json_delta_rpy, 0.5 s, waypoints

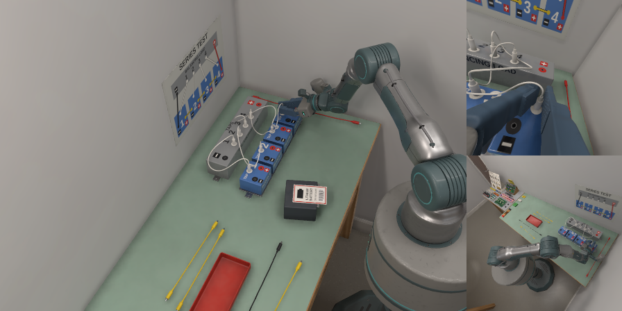R 713 -361 94, 90 12 -42, 14 -99 0, 10. Camera -12 893 1447, 41 -52 -75, -83 -56 -7

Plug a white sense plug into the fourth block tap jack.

{"arm": {"position": {"x": -0.6, "y": 0.9, "z": -16.3}, "rotation": {"roll": 0.2, "pitch": 0.1, "yaw": 0.0}, "grip": 0.00}}
